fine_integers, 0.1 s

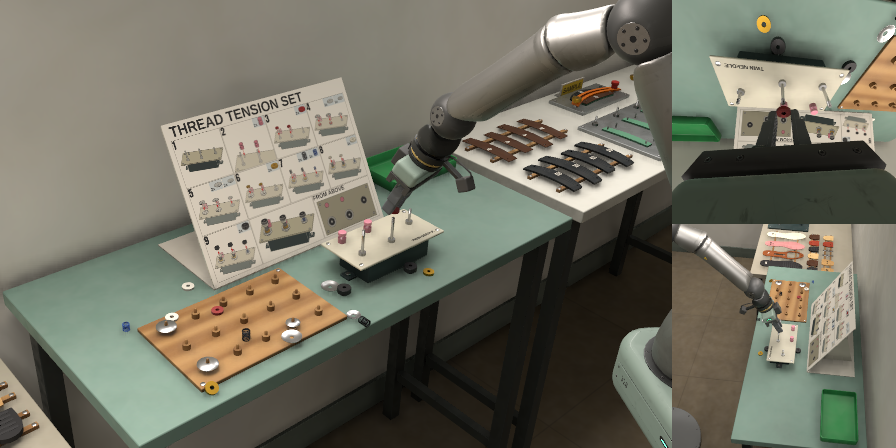R 443 -397 979, 32 -31 -90, 69 72 0, 19. Base. Camera 745 866 1685, -13 -85 -50, -99 13 4
44251,-39735,97940,10143,25118,-2385,1918,0,0,0

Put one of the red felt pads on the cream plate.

44256,-39622,97428,10125,25136,-2361,1484,-1,4,-2
